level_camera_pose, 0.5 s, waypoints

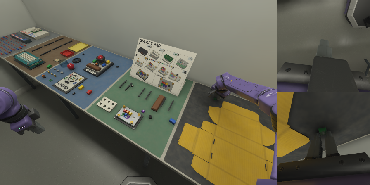R 542 616 505, 37 91 21, -50 0 86, 14. L -434 487 212, 0 100 0, 63 0 -78, 0. Base. Camera 638, 0 75 66, 100 0 0
R636654376537591521450500586014 L392622303500600500563500422000 B500500500

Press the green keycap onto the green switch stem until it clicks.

R615639371542591509481500598010
